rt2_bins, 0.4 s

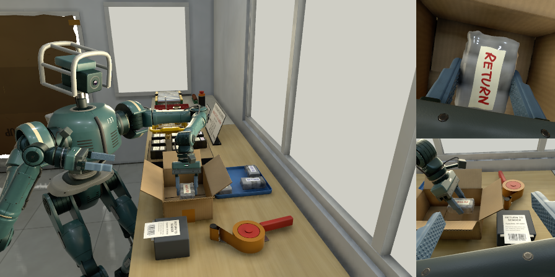R 395 -119 292, 59 77 -24, 80 -57 17, 110. L 475 143 87, 27 -28 -92, -69 -72 2, 57. Base. Camera 1164 -539 690, -60 71 -36, 76 64 -1

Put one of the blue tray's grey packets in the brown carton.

0 128 128 128 128 128 128 0 128 127 90 129 122 133 129 128 128 128
